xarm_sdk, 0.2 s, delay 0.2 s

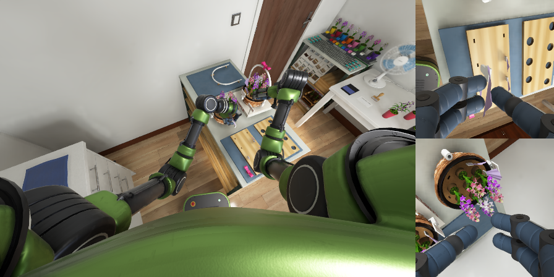R 604 -347 382, 47 49 -73, -7 85 52, 14, tips 0 -16 145, 12 15 147, -12 15 146. L 504 -200 328, 5 -36 -93, 13 -92 36, 4, tips 0 14 145, 12 -7 146, -12 -7 146. Base. Camera 96 -11 963, 45 -5 -89, -13 -99 0
right.set_servo_cartesian([604.4, -346.8, 382.0, 144.5, 25.7, 167.4])
right.set_gripper_position(92)
right.move_thumb(0.0, -15.9, 145.4)
right.move_index(11.5, 14.8, 146.7)
right.move_middle(-11.5, 14.9, 146.3)
left.set_servo_cartesian([504.3, -199.5, 327.9, 158.8, 0.0, 8.0])
left.set_gripper_position(25)
left.move_thumb(0.0, 14.1, 144.8)
left.move_index(11.5, -6.8, 146.0)
left.move_middle(-11.5, -6.6, 145.8)
base.move(0.0, 0.0, 0.0)

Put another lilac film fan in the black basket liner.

right.set_servo_cartesian([604.7, -345.8, 382.7, 144.5, 25.7, 167.4])
right.set_gripper_position(94)
right.move_thumb(0.0, -16.0, 145.4)
right.move_index(11.5, 15.1, 146.8)
right.move_middle(-11.5, 15.0, 146.3)
left.set_servo_cartesian([504.5, -198.5, 328.2, 158.8, 0.0, 8.0])
left.set_gripper_position(0)
left.move_thumb(0.0, 7.2, 142.4)
left.move_index(11.5, -0.9, 143.1)
left.move_middle(-11.5, -2.5, 144.3)
base.move(20.3, 28.6, -3.4)
